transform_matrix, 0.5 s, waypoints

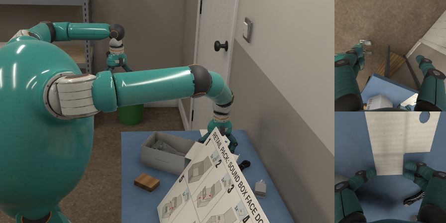R 583 -191 7, 0 1 -100, 89 -46 0, 58, tips 0 -38 136, 12 37 137, -12 36 137. L 436 331 121, 0 -1 -100, 100 2 0, 118, tips 0 68 146, 12 -67 147, -12 -67 147. Base. Camera -314 -1142 834, 51 73 -46, 83 -55 4
right matrix: 0.459 0.888 0.001 0.583 0.888 -0.459 0.008 -0.191 0.008 -0.003 -1.000 0.007; gripper: 0.058; thumb: 0.000 -0.038 0.136; index: 0.012 0.037 0.137; middle: -0.012 0.036 0.137
left matrix: -0.017 1.000 0.002 0.436 1.000 0.017 -0.006 0.331 -0.006 0.002 -1.000 0.121; gripper: 0.118; thumb: 0.000 0.068 0.146; index: 0.012 -0.067 0.147; middle: -0.012 -0.067 0.147
base: 0.000 0.000 0.000

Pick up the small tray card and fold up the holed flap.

right matrix: 0.459 0.889 -0.002 0.583 0.889 -0.459 0.008 -0.191 0.006 -0.005 -1.000 0.003; gripper: 0.045; thumb: 0.000 -0.028 0.134; index: 0.012 0.030 0.136; middle: -0.012 0.029 0.136
left matrix: -0.017 1.000 0.002 0.437 1.000 0.017 -0.006 0.331 -0.006 0.002 -1.000 0.121
